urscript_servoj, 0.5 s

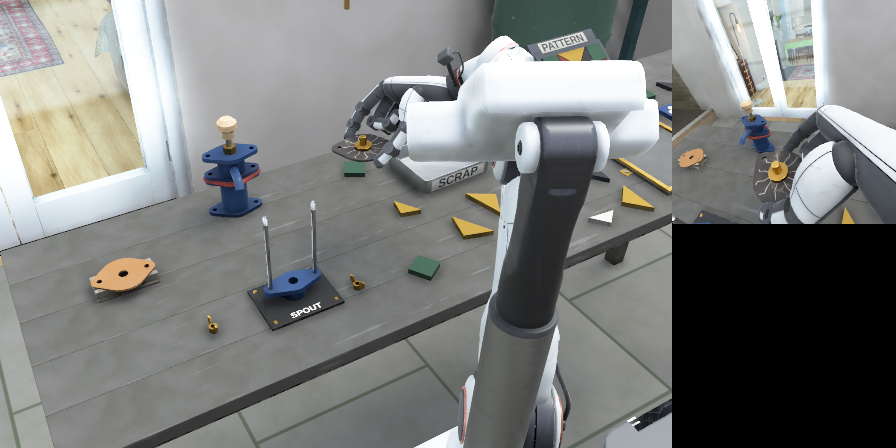R joints 35 24 84 33 85 -65, 662 -138 221, -2 70 -71, 100 2 -1, 59, tips 21 12 177, 21 119 178, 9 64 89, -15 61 80, -31 59 72. Torso joints 405. Base. Camera -329 465 944, 69 -37 -62, -48 -88 0
servoj([0.6160, 0.4135, 1.4698, 0.5846, 1.4849, -1.1331])
rq_move(145)
set_thumb([0.021, 0.012, 0.177])
set_index([0.021, 0.119, 0.178])
set_middle([0.009, 0.064, 0.089])
set_ring([-0.015, 0.061, 0.080])
set_little([-0.031, 0.059, 0.072])
set_torso([0.405])
set_base([0.000, 0.000, 0.0000])

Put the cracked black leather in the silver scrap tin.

servoj([0.6725, 0.5293, 1.3309, 0.5986, 1.2184, -0.9165])
rq_move(174)
set_thumb([0.022, 0.026, 0.176])
set_index([0.022, 0.105, 0.178])
set_ring([-0.015, 0.062, 0.079])
set_little([-0.030, 0.059, 0.073])
set_base([0.000, 0.000, -0.0002])
